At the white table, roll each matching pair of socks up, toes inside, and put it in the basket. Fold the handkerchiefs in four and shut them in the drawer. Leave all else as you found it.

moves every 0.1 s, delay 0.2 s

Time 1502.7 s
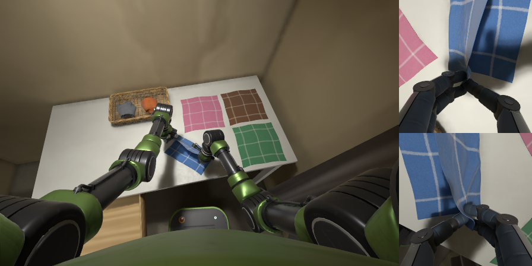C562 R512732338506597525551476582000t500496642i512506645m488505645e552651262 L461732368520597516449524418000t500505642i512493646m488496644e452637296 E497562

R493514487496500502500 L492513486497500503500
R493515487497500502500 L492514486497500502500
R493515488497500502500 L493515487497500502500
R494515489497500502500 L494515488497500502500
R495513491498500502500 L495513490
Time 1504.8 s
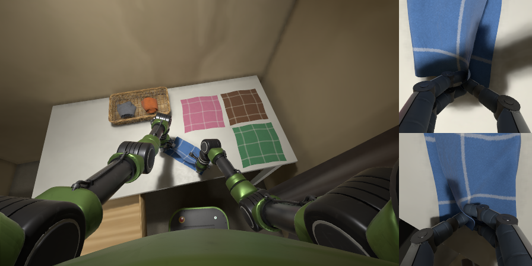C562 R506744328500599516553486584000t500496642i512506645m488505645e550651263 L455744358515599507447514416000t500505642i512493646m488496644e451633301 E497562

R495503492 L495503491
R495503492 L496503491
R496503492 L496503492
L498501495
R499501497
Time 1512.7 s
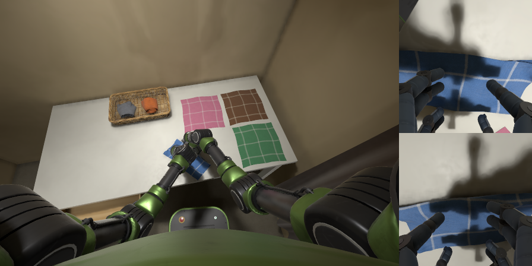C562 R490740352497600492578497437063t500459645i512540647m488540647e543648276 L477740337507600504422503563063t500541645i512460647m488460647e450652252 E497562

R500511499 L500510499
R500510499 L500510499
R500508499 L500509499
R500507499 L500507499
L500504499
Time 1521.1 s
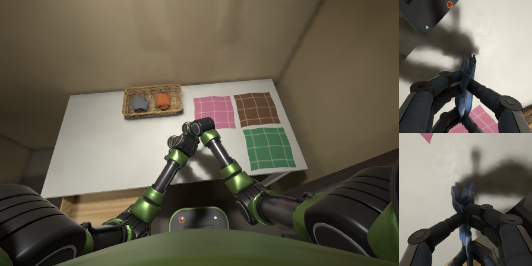C562 R490713352495600494577500436000t500493642i512510645m488510645e547650268 L477712337505600506423500563000t500507643i512490646m488491645e447652246 E497562

R500499499 B490514568
B489515572
L500499498 B488516576
B488516579
B488516581
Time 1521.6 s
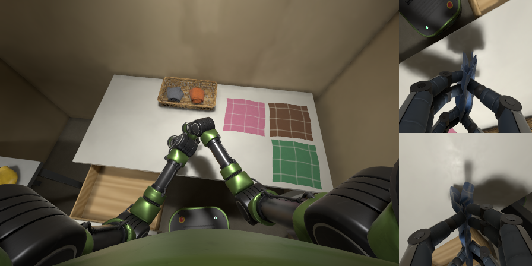C562 R490713352495600494577500436000t500493642i512510645m488510645e547650268 L477712337505600506423500563000t500507643i512490645m488491645e447652246 E497562

B488516581
B487517581
B488517579
B488516577
B489515574
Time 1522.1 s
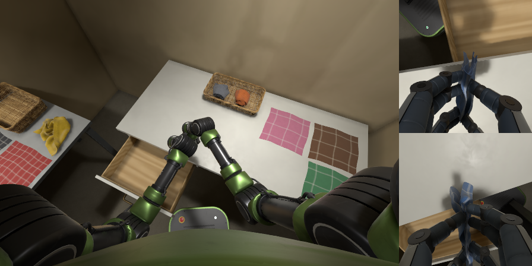C562 R490713352495600494577500436000t500493642i512510645m488510645e547650268 L478712337505600506423500563000t500507643i512490645m488491645e447652246 E497562

B490514570
B491513564
B491512558
B492511551
B494509544
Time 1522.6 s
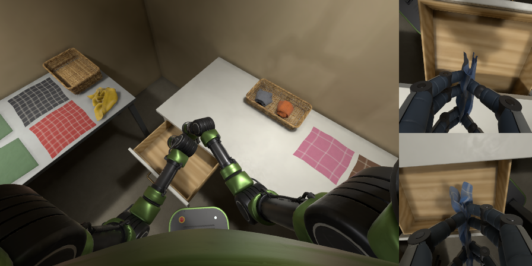C562 R490713352495600494577500436000t500493642i512510645m488510645e548650268 L478712337505600506423500564000t500507643i512490645m488491645e448652247 E497562

B495508536
B496506528
B497504519
B499502510
hold
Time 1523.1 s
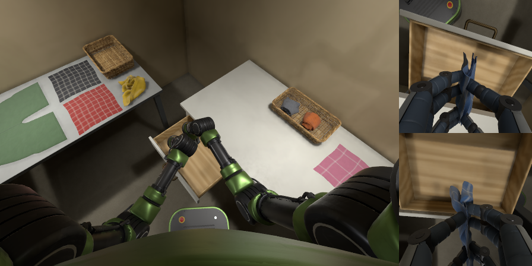C562 R490713352495600494577500436000t500493642i512510645m488510645e548650269 L478712337505600506423500564000t500506643i512490645m488491645e448652247 E497562

hold
hold
hold
hold
hold
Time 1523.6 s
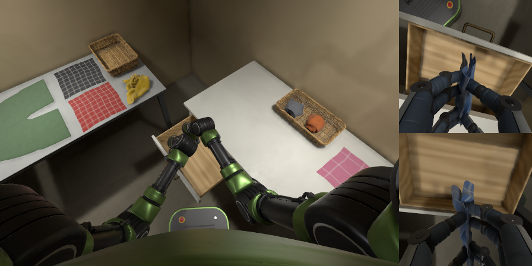C562 R490713352495600494577500436000t500493642i512510645m488510645e547650268 L477712337505600506423500563000t500506643i512490645m488491645e447652246 E497562

R500499500 L500499500
R500499502 L500499503
R501499508500502500500 L500499508500502500500
R501500513501503501500 L499500515501503501500
R501500520501505501500 L498500523501505501500
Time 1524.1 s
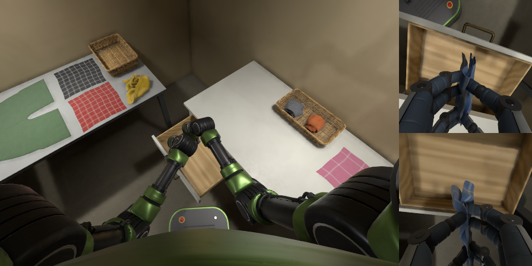C562 R490713353495600494577500436000t500493642i512510645m488510645e547650269 L478712338505600506423500563000t500506643i512490645m488491645e448652247 E497562

R500499526502506501500 L498500529502506501500
R500498530502506501500 L498499533502507501500
R500499531502507502500 L497499534502507502500
R500499531502507502500 L497499535502507502500
R500499532502507502500 L497499535502506502500
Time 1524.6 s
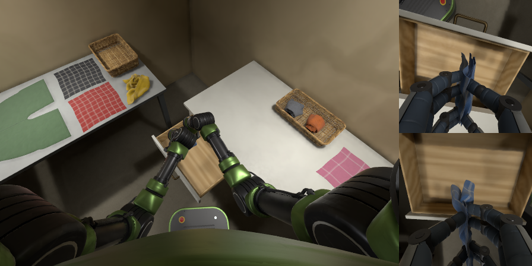C562 R490713362494600496572502431000t500493642i512510645m488510645e545648275 L477712348504600507428498569000t500506643i512490645m488491645e451652254 E497562

R501499531502507501500 L498499534502506501500
R501499530502506501500 L498499532502506501500
R501499525502505501500 L498499527502506501500
R500498519502504501500 L498499522502505501500
R500498512501503501500 L499499514501503501500
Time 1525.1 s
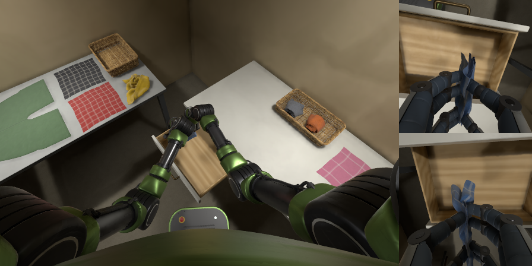C562 R490713376491600499564505424000t500493642i512510645m488510645e541644285 L475712364503600509435495576000t500506643i512490645m488491645e454650265 E497562

R500499506 L500499507
R500499502501501500500
hold
hold
R501499499500500500500
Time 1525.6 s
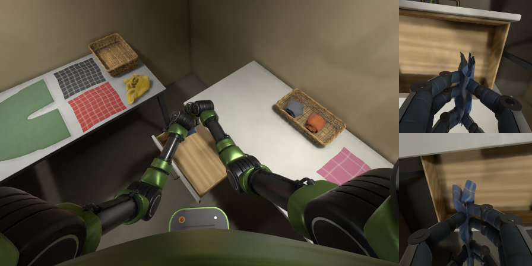C562 R490712382490599501561507421000t500493642i512510645m488510645e540642290 L475712371502599510439493579000t500506643i512490645m488491645e456648270 E497562

hold
L500500499
R500501499 L500502499
R500507499e499507502 L500507499e500507501
R500514498e500515502 L500514499e500515501
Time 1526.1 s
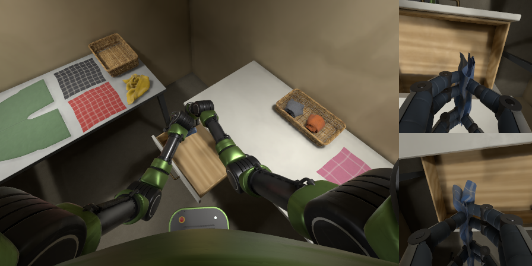C562 R490712383490599501561507421000t500493642i512510645m488510645e540642290 L475712371502599510439493579000t500506643i512490645m488491645e456648270 E497562

R500522498e500522502 L500522499e500522501
R500528499e499523503 L500528499e500524501
R500529499e499523503 L500529499e500525501
R500528499e499524503 L500528499e500525501
R500525499e500524502 L500525499e500525501
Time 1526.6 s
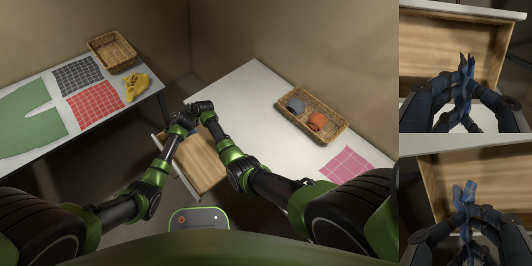C562 R490713383490599501561507421000t500493642i512510645m488510645e540642290 L475713371502599510439493579000t500506643i512490645m488491645e456648270 E497562

R500524499e500524502 L500524499e500525501
R500523499e500524502 L500523499e500525501
R501524499e500524502 L500524499e500525501
R501523499e500524502 L500523499e500525501
R500523499e500524502 L500523499e500525501
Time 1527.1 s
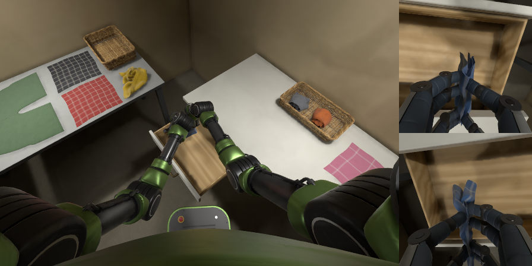C562 R490714382490599501561507421000t500493642i512510645m488510645e540642290 L475714371502599510439493579000t500506643i512490645m488491645e456648270 E497562

R500524499e500524502 L500524499e500525501
R500524499e500524502 L500524499e500525501
R500521499e500524501 L500521499e500525501
R500514499e500522500 L500514499e500522500
L500507499
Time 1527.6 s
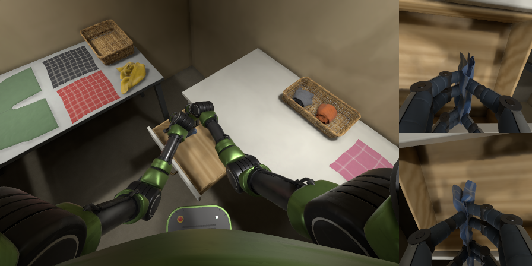C562 R490714382490599501561507421000t500493642i512510645m488510645e540642290 L475714371502599510439493579000t500506643i512490645m488491645e456648270 E497562

hold
hold
hold
hold
R501500499 L501501499
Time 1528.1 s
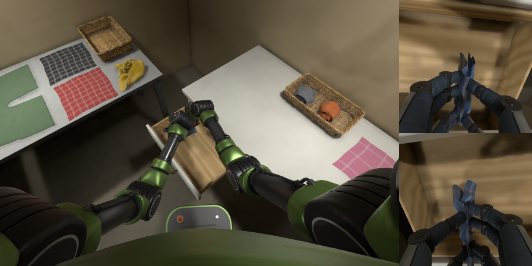C562 R490712382490599501561507421000t500493642i512510645m488510645e540642290 L475712371502599510439493579000t500506643i512490645m488491645e456648270 E497562

R501502499
R502505497501500501500 L502504497501500501500
R503508496502500502500 L503508496502501501500
R505512494502500502500 L504513493503501502500
R505515493503500503500 L505516492504500503500
R507517490503500503500 L507517491504500503500
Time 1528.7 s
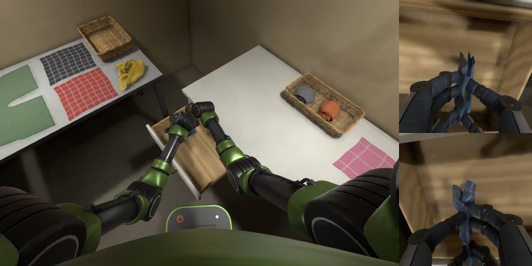C562 R491714382489599502561508421000t500493642i512510645m488510645e541643289 L475714370501599511439492579000t500506643i512490645m488491645e456648269 E497562

R509517488504500503500 L509516489504500503500
R511514485504500503500 L511514485504500502500
R513513482504500503500 L513513482503500502500
R515511480503500503500 L514511480503500502500
R515510480503500502500 L515510480503500502500
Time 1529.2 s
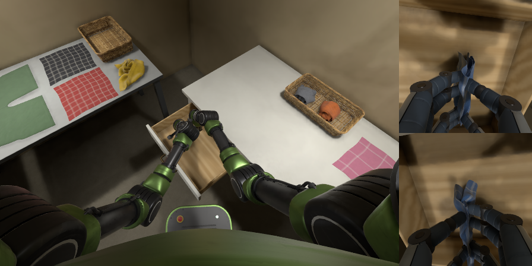C562 R494721378485599507560515422000t500493642i512510645m488510645e544646283 L479721366497599517440485578000t500506643i512490645m488491645e456649266 E497562

R515510480503500502500 L515511479503500502500
R515510480503500502500 L515511479503500502500
R516511479503500502500 L515511480503500503500
R515511479503500503500 L515511480503500503500
R515512479504500503500 L515512480503500502500
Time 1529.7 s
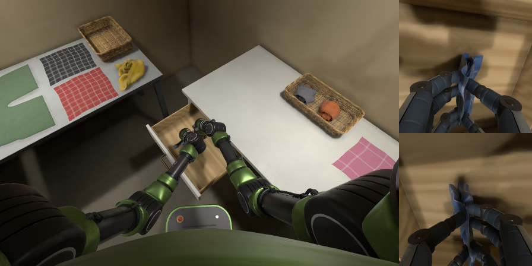C562 R500726370481597511560521423000t500493642i512510645m488510645e549650272 L485726358494597521440479578000t500506643i512490645m488491645e456650261 E497562

R515512480 L515512479503500502500
R515513480503500502500 L514512480503500502500
R514512481503500502500 L514512480503500502500
R514513480503500503500 L514513480503500502500
R514513480504500503500 L514513480503500502500
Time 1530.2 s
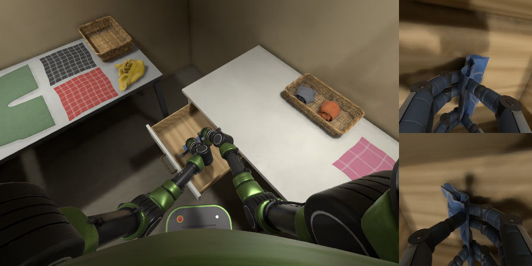C562 R507732361477596516559527424000t500493642i512510645m488510645e553652261 L492732349490596526441473576000t500506643i512490645m488491645e457651259 E497562

R514513481 L514513481503500502500
R514512481503500502500 L514512481503500502500
R513511482503500502500 L513511482502500502500
R512511483503500502500 L512510484502500502500
R511510485 L511510485502500502500
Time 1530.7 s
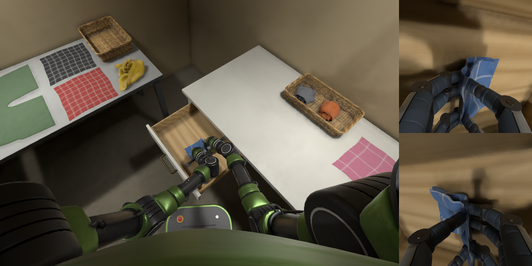C562 R513738353474594521558533425000t500493642i512510645m488510645e556652253 L498738341487594531442467575000t500506643i512490645m488491645e460650258 E497562

R510509486502500501500 L510509486502500501500
R510508486502500501500 L510509486502500501500
R510508486502500502500 L509508487502500501500
R508507488 L508507488
R506506490501500501500 L506505490501500501500
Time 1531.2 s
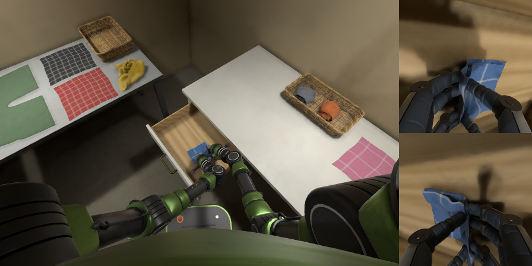C562 R518742346471593524557537426000t500493642i512510645m488510645e557652247 L503742334484593534443463574000t500506643i512490645m488491645e465649259 E497562

R504504494 L504503494
R502501497501500500500 L502502496
L501501498
hold
hold
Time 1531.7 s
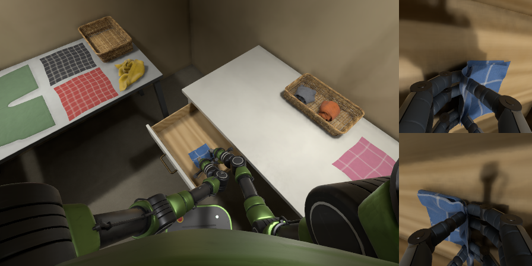C562 R521745343470592526556539427000t500493642i512510645m488510645e557652244 L506745331483592536444461573000t500506643i512490645m488491645e468649260 E497562

R499500499
hold
hold
R500499499
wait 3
R500499499 L500499499t500492496i500509497m500508497
R501499498 L500499498t500493497i500508497m500507497
R501499497t500508497i500493498m500492497 L501499497t500494498i500507498m500506498
R502499497t500502500i500497500m500496499 L502499496t500499500i500503499m500502500
R502499496t500493502i500504501m500503500 L502499496t500508502i500496500m500495501
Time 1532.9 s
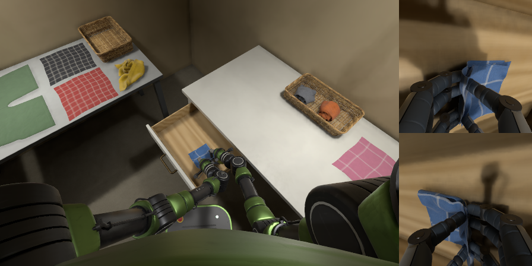C562 R521745342470592526556539427000t500493642i512510645m488510645e557652244 L506745331483592536444461573000t500507643i512491646m488491645e468649260 E497562

R503499496t500490503i500506501m500506501 L503498496t500510502i500494501m500493501
R503499495t500487503i500509501m500509501 L503498496t500513502i500490501m500490501
R503498495 L503498495t500508501i500493501
R503497494499500499500t500494500i500506500m500506500 L503497494499500499500t500506500i500494500m500494500
R503495494498500498500i500503500m500503500 L504495493498500498500t500503500
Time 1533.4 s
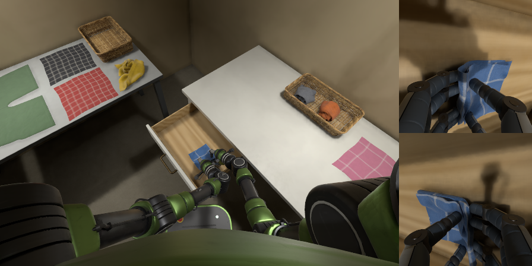C562 R523744341470592526556539427014t500484645i512515646m488515646e557652242 L507744329483592536444461573013t500516645i512486646m488485646e468649259 E497562

R504491493497500498500 L504492493497500498500
R504488493496500497500 L504488494496500497500
R503484495495500496500 L502484495495500497500i500499500
R501480498495500496500 L501480497495500496500
R499476500495500496500 L499476499495500496500
